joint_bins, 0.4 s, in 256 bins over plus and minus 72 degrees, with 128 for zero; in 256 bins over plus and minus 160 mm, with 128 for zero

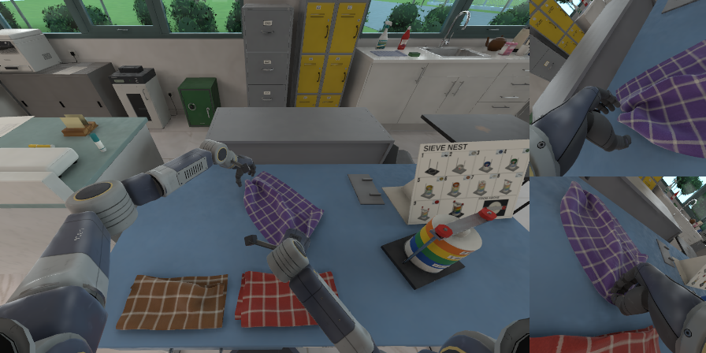R joints 26 6 -68 111 -28 -95 58, 397 -76 825, 0 0 -100, 93 -37 0, 0, tips 16 45 122, 22 59 126, 4 58 126, -13 51 122, -28 52 109. L joints 19 76 -89 48 83 -43 -8, 687 79 874, 2 -1 -100, -82 58 -2, 59, tips 15 -10 124, 21 -84 125, 4 -84 125, -13 -85 122, -28 -87 109. Torso joints 577. Base. Head 0 44. Camera 116 1 1442, 72 0 -70, 0 -100 0

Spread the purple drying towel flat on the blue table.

128 128 128 128 128 128 128 0 128 128 128 128 128 128 128 128 128 128 128 128 128 128 128 121 125 142 109 147 115 78 162 128 128 128 128 128 128 128 128 128 128 128 128 128 128 128 128 128 128 128 128 128
